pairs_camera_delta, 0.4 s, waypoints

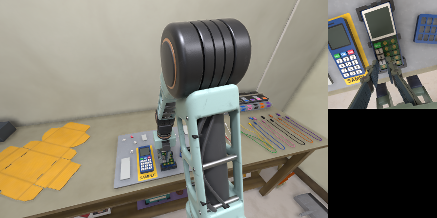R 1 260 668, 0 82 57, 98 -11 17, 20. Base. Camera 659, 0 -82 -57

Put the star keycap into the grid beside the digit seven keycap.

position x=+49 y=-14 z=-11 rotation rx=+0.1 ry=+4.6 rz=+3.2 grip=+4
